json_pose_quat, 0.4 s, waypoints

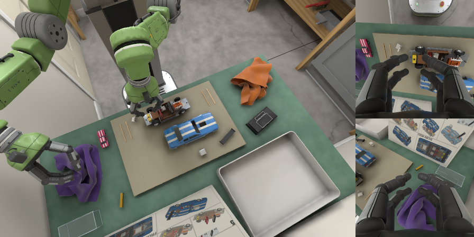R 555 -313 150, 61 43 -67, 57 -82 0, 13, tips 18 -14 147, 18 14 146, -18 14 146, -18 -15 146. L 437 -55 107, 6 -11 -99, -1 99 -12, 27, tips 18 22 147, 18 -22 147, -18 -21 146, -18 21 147. Base. Camera 709 -37 643, -33 11 -94, 40 91 -3
{"right": {"position": [0.555, -0.313, 0.150], "rotation": [0.123, -0.872, -0.274, -0.387], "gripper": 0.013, "thumb": [0.018, -0.014, 0.147], "index": [0.018, 0.014, 0.146], "middle": [-0.018, 0.014, 0.146], "ring": [-0.018, -0.015, 0.146]}, "left": {"position": [0.437, -0.055, 0.107], "rotation": [0.028, -0.009, 0.998, -0.058], "gripper": 0.027, "thumb": [0.018, 0.022, 0.147], "index": [0.018, -0.022, 0.147], "middle": [-0.018, -0.021, 0.146], "ring": [-0.018, 0.021, 0.147]}, "base": [0.000, 0.000, 0.000]}

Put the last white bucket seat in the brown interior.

{"right": {"index": [0.018, 0.015, 0.146], "middle": [-0.018, 0.015, 0.146]}, "left": {"position": [0.435, -0.068, 0.103], "rotation": [0.051, 0.243, 0.968, 0.038], "gripper": 0.028, "ring": [-0.018, 0.022, 0.147]}}
